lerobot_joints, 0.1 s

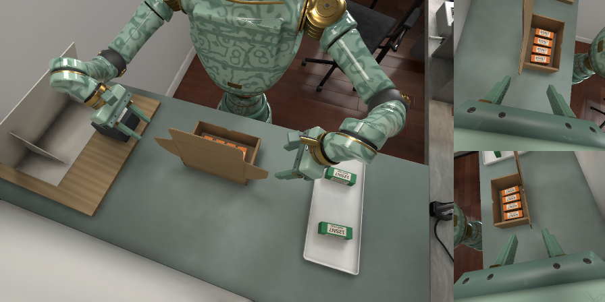R joints 63 31 -25 95 138 -138 12, 511 -166 229, 0 57 -82, 100 1 1, 50. L joints 72 50 -39 96 147 -130 -2, 490 251 238, -2 -50 -87, -100 4 0, 75. Torso joints 322. Base. Camera 765 210 820, -40 -17 -90, -33 94 -4
{"right_j1.pos": 63.5, "right_j2.pos": 30.6, "right_j3.pos": -25.1, "right_j4.pos": 95.2, "right_j5.pos": 138.2, "right_j6.pos": -138.4, "right_j7.pos": 11.6, "right_grip.pos": 46, "left_j1.pos": 71.5, "left_j2.pos": 49.9, "left_j3.pos": -38.5, "left_j4.pos": 95.6, "left_j5.pos": 147.0, "left_j6.pos": -130.0, "left_j7.pos": -1.5, "left_grip.pos": 68, "t1.pos": 321.7, "forward.pos": 0.0, "left.pos": 0.0, "turn_left.pos": 0.0}

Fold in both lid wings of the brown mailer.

{"right_j1.pos": 63.5, "right_j2.pos": 30.7, "right_j3.pos": -25.1, "right_j4.pos": 95.5, "right_j5.pos": 138.4, "right_j6.pos": -138.4, "right_j7.pos": 11.7, "right_grip.pos": 46, "left_j1.pos": 69.5, "left_j2.pos": 45.8, "left_j3.pos": -35.6, "left_j4.pos": 87.6, "left_j5.pos": 145.6, "left_j6.pos": -129.6, "left_j7.pos": -8.6, "left_grip.pos": 65, "t1.pos": 321.7, "forward.pos": 0.0, "left.pos": 0.0, "turn_left.pos": 0.0}
